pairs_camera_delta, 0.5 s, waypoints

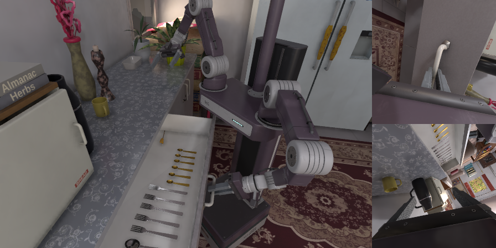R -125 -304 1078, -35 80 -48, 87 9 -49, 110. L 113 286 893, -85 30 44, -48 -77 -41, 13. Camera 819, 1 -82 -57

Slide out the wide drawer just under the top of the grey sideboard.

R: position x=+1 y=+0 z=-1 rotation rx=+0.1 ry=+0.0 rz=+0.0 | L: position x=+88 y=+10 z=-15 rotation rx=-0.5 ry=-0.6 rz=-0.6 grip=-13
